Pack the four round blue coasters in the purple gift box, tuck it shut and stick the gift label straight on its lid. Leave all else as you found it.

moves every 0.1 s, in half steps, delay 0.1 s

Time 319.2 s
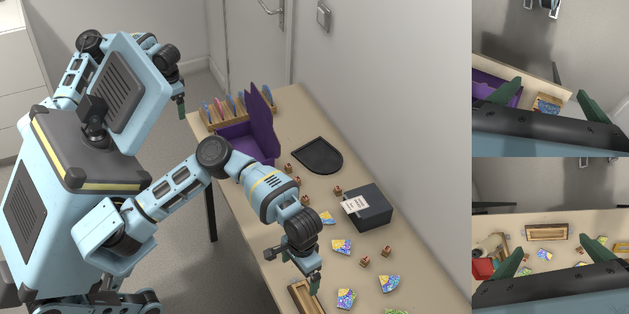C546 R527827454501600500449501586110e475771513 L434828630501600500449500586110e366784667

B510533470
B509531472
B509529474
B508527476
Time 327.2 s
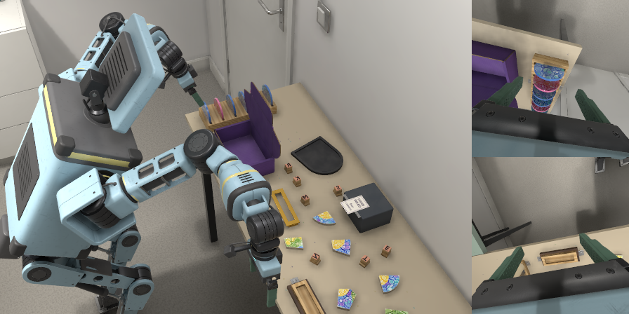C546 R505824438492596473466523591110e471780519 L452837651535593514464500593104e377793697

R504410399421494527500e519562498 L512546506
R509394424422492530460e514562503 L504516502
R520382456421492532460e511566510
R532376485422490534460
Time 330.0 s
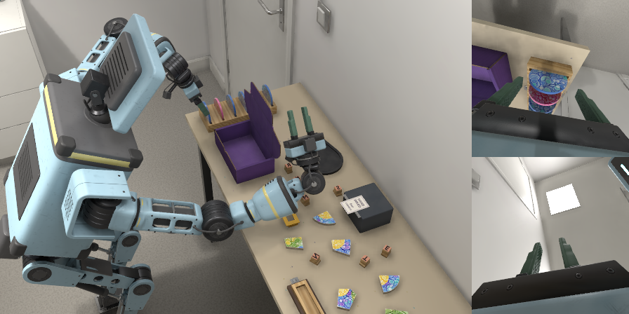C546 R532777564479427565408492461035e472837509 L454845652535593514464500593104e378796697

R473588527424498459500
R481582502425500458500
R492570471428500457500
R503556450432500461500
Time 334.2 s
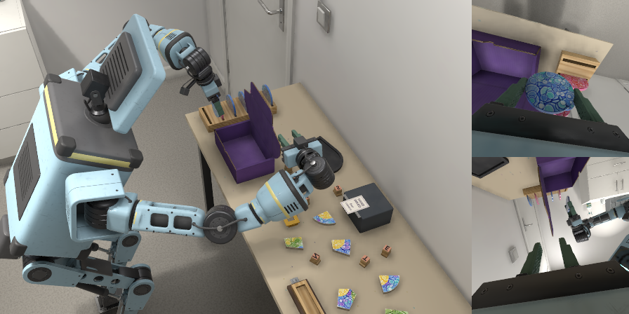C546 R527803566465518592407502464035e477819493 L471833634522597509463499593089e402787681

L551508414492500521500
L546512409493500519500
L539516405492502516500
L532518411494502512500
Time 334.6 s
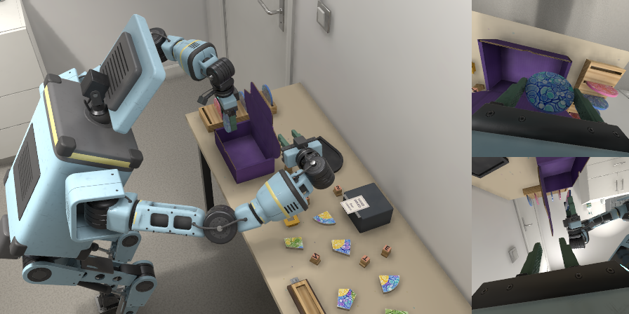C546 R527803566465518592407502464035e477819493 L481834615507600503464500593089e419788663

L517512444496500507500
hold
hold
hold
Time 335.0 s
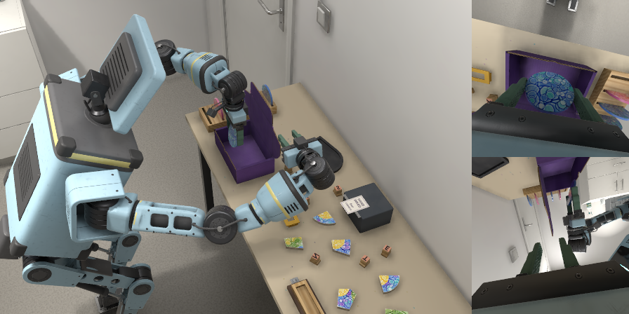C546 R527803566465517592407502464035e477819493 L485837602500600500464500593089e426790651

hold
hold
L503532499
L504566497
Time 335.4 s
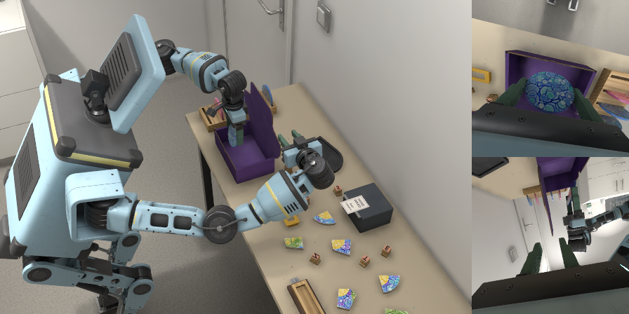C546 R526803566465518592407502464035e477819493 L485837602501600500464500593089e426791651

L504584497500498500500
L503578499
L502560501e504524500
L507538504
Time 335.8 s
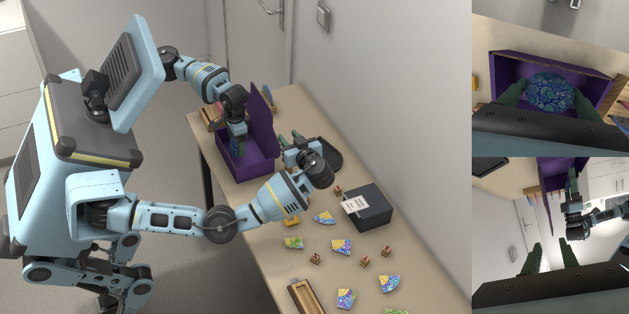C546 R527803566465518592407502464035e477819493 L486853602500600500464500593089e427798652

L514524507
L521522508
L519526507
L513530505
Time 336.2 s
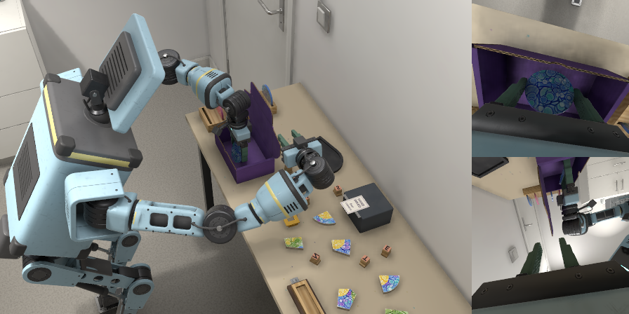C546 R526803566465518592407502464035e477819493 L490859603501600500464500593089e428801650

L509528505
L504528502
L500520500
L500512500
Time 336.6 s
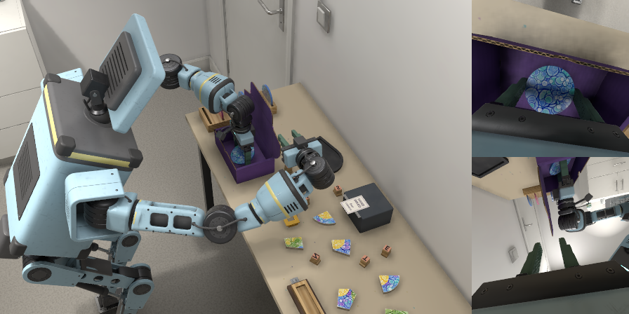C546 R526803566465518592407502464035e477819493 L491865604500600500464500593089e428804649

hold
L500502500500500500511
hold
hold
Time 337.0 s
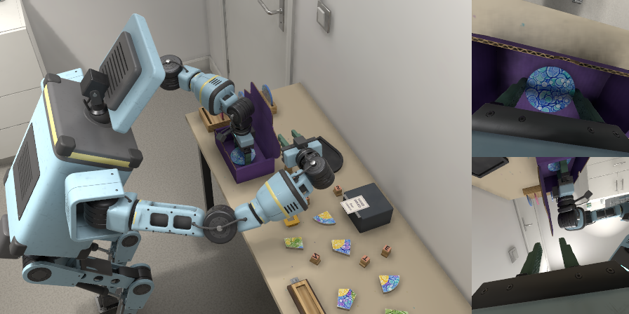C546 R526803566465518592407502464035e477819493 L491866604500600500464500593093e428805649

hold
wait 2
L498454499
L497408501500500500504
L494388504501500498500
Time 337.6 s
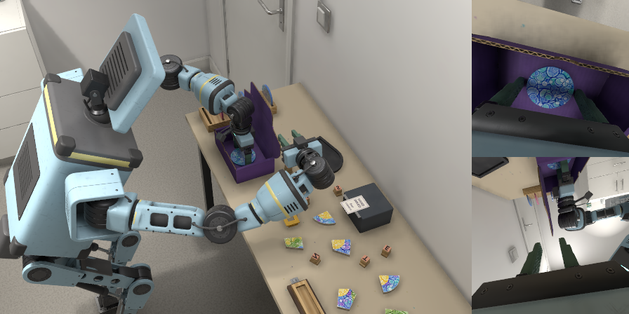C546 R527803566465518592407502464035e477819493 L491863604500600500464500593100e428803649

L487398516502500496500
L477426549505500491500
L469458583505500485500
L462482602506498483500e436480595
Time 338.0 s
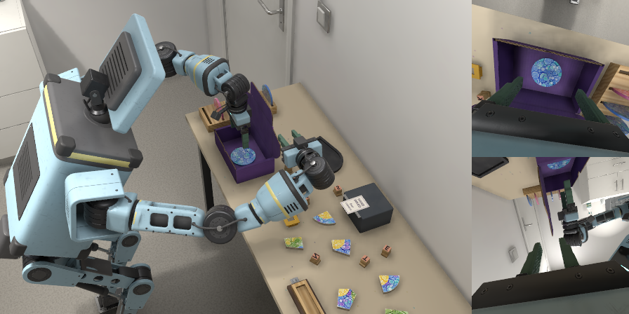C546 R527803565465517592407502464035e477819493 L488842608504600502464500593104e424792655

L461490604507498481500
L459492603509500482500
L459492603508500484500
L463496604506500483500
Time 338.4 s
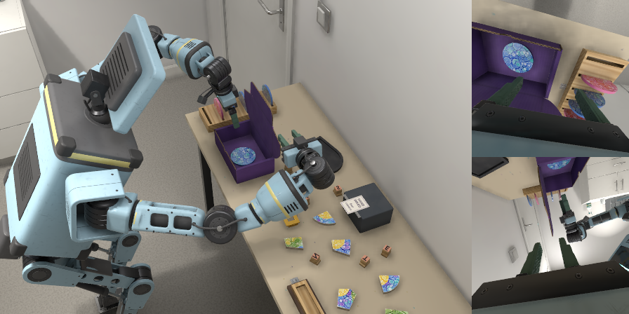C546 R527803566465518592407502464035e477819493 L481839631518598507463500593104e410790675

L472504605506500483500
L492524599509500482500e435518548
L512540587508500484500e454524533
L514530552505500491500e476516517
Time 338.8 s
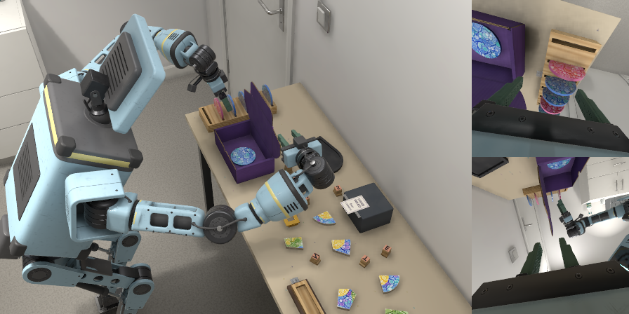C546 R526803566465518592407502464035e477819493 L475840653531594512463500593104e394792689

L505512521502498496500
hold
L499500497500500500500
L503506499
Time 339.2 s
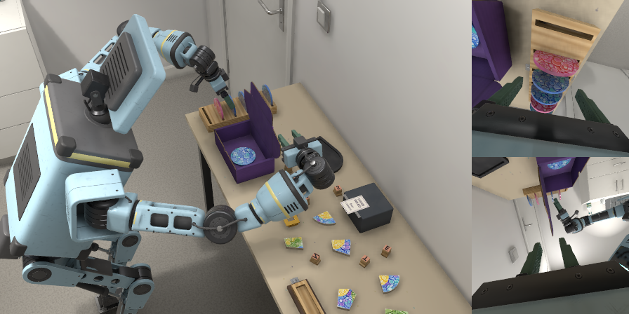C546 R527803566465518592407502464035e477819493 L477844660535593514463500593104e391795691

L510526503
L516546508
L518550509
L514542507500500500494
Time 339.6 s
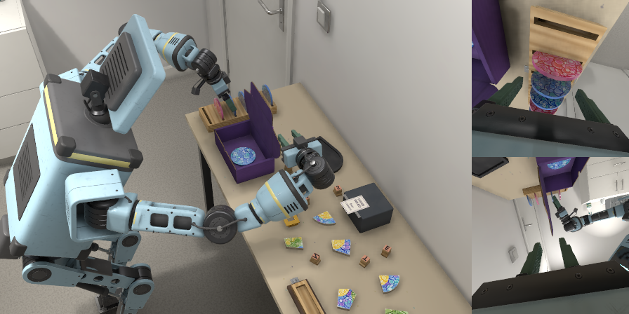C546 R526803566465518592407502464035e477819493 L479851661535593514463500593104e393798691

L507526504
L504512502
L502504501
hold
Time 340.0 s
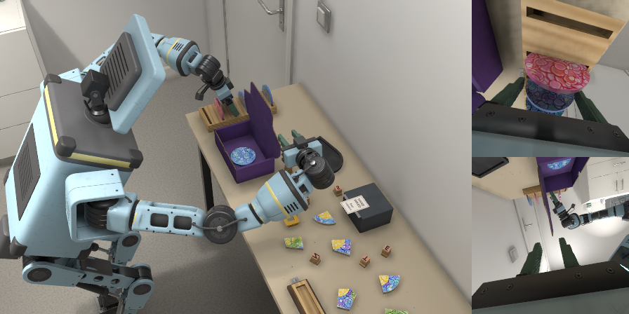C546 R526803566465518592407502464035e477819493 L481855662535593514463500593098e394800690

hold
L500500500500500500486
hold
hold
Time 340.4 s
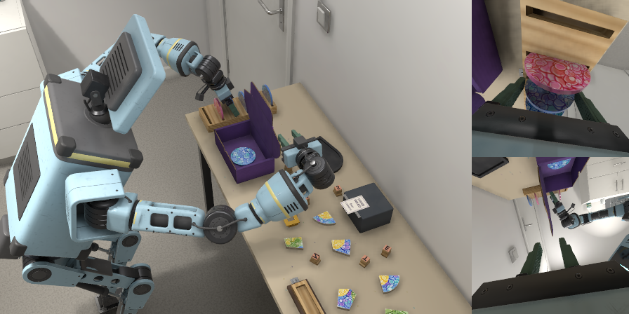C546 R526803566465518592407502464035e477819493 L481856662535593514463500593089e394800690

hold
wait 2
L500458500500500500506
L500418500
L499396497
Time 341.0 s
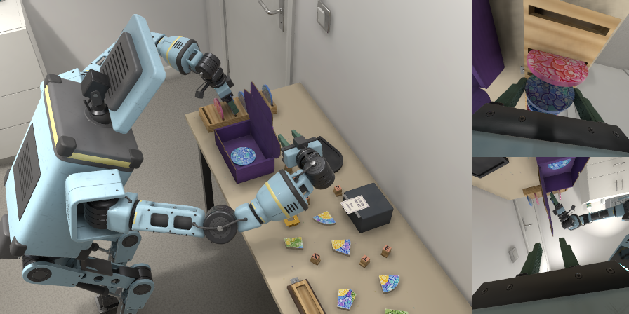C546 R527803566465518592407502464035e477819493 L481850662535593514463500593089e393799690

L495404493e497452492
L482426473497500505500
L471454447495500509500
L481484423495500515500
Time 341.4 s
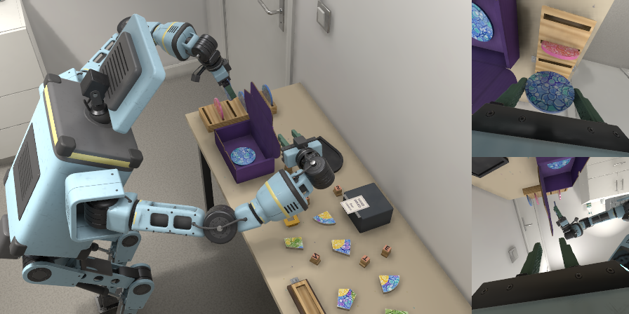C546 R526803566465518592407502464035e477819493 L479832658533594513463500593089e393790689

L500500408494500517500
L512508401493500519500
L515508400493500519500
L515508400493500519500
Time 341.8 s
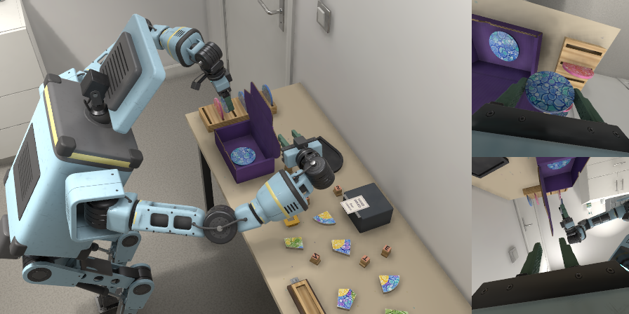C546 R527803566465518592407502464035e477819493 L478832638521597508463500593089e403787681

L516508403491502518500e563498433
L522512404491502518500e559500429
L526514405492500516500e557504423
R500500500 L527518406495500515500
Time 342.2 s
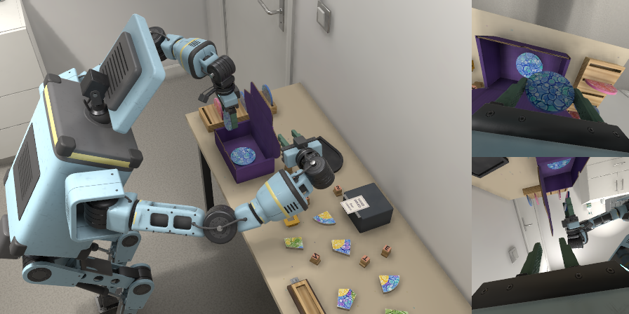C546 R526803566465518592407502464035e477819493 L482834617507600503464500593089e416787666

L528518413495500511500
L518512446497500505500
hold
hold
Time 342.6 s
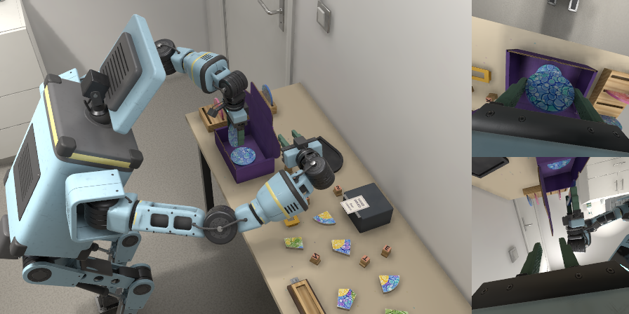C546 R527803566465517592407502464035e477819493 L486837602500600500464500593089e426789650

hold
hold
hold
L503530499
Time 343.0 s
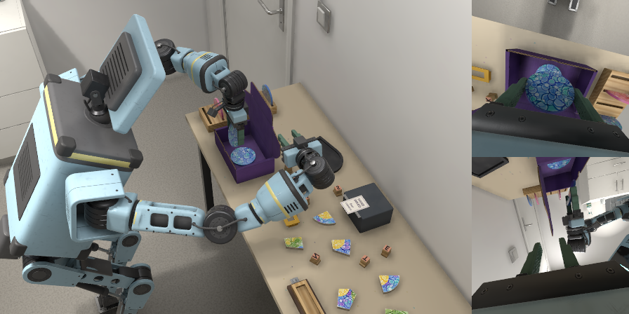C546 R526803566465518592407502464035e477819493 L486837602500600500463500593089e425789651

L503560499
L503576499
L502568501
L504554502
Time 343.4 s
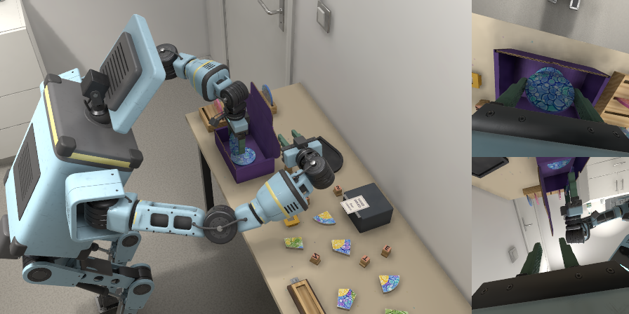C546 R527803566465518592407502464035e477819493 L487849602500600500464500593089e426794651

L507538504
L515524505
L521518508
L519524507
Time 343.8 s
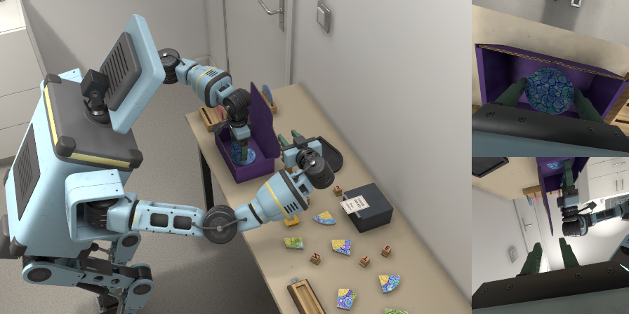C546 R526803566465518592407502464035e477819493 L489857603500600500464500593089e427799651

L513530505
L507528504
L504526502
L502520501
